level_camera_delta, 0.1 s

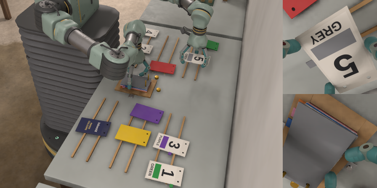R -11 937 1098, 1 99 -13, 28 12 95, 77, tips 0 -81 145, 24 18 132, -24 15 132. L 268 877 1161, 0 100 0, 30 0 96, 97, tips 0 63 146, 47 -27 147, -45 -27 147. Base. Camera 968, 1 69 72, 100 -2 0

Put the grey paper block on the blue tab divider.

R500488500500500500499t500500500i501500501m500497500 L500500500500500500497t500498500i499502500m500501500 B500500500
